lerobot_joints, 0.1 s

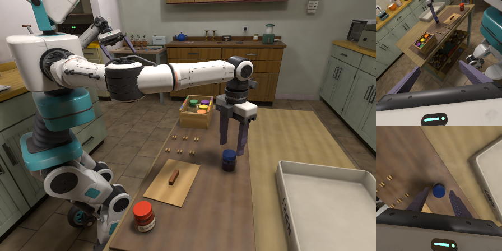R joints 105 80 -107 65 -87 89 -9, 407 -639 107, 0 0 -100, -10 -99 0, 68. L joints 58 61 -27 109 -62 87 -52, 421 181 297, 9 -76 -65, -97 7 -22, 128. Torso joints 311. Base. Camera -61 -994 503, 55 69 -48, 77 -63 -2
{"right_j1.pos": 104.7, "right_j2.pos": 80.0, "right_j3.pos": -106.6, "right_j4.pos": 65.5, "right_j5.pos": -86.8, "right_j6.pos": 89.1, "right_j7.pos": -8.9, "right_grip.pos": 53, "left_j1.pos": 58.2, "left_j2.pos": 61.2, "left_j3.pos": -27.4, "left_j4.pos": 108.9, "left_j5.pos": -62.0, "left_j6.pos": 87.4, "left_j7.pos": -51.8, "left_grip.pos": 100, "t1.pos": 311.1, "forward.pos": 0.0, "left.pos": 0.0, "turn_left.pos": 0.0}

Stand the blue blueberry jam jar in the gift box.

{"right_j1.pos": 106.6, "right_j2.pos": 79.5, "right_j3.pos": -112.9, "right_j4.pos": 65.5, "right_j5.pos": -84.5, "right_j6.pos": 85.2, "right_j7.pos": -9.0, "right_grip.pos": 53, "left_j1.pos": 58.0, "left_j2.pos": 61.3, "left_j3.pos": -27.4, "left_j4.pos": 108.9, "left_j5.pos": -62.0, "left_j6.pos": 87.3, "left_j7.pos": -51.9, "left_grip.pos": 100, "t1.pos": 311.7, "forward.pos": -0.1, "left.pos": 0.0, "turn_left.pos": 0.0}
